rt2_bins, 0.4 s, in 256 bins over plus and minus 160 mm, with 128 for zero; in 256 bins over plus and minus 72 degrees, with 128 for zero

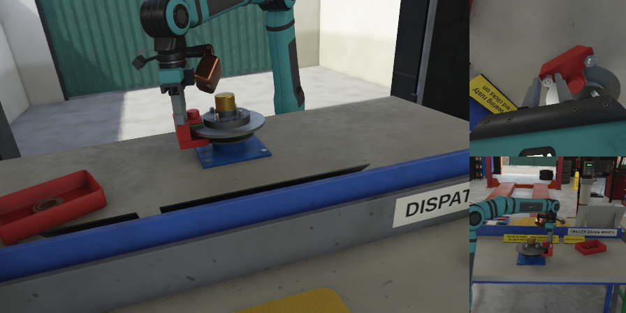R 403 -564 124, 0 0 -100, -88 48 0, 29. Camera 1168 -785 371, -82 38 -42, 45 89 -8

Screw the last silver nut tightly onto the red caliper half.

0 128 129 128 128 128 128 255
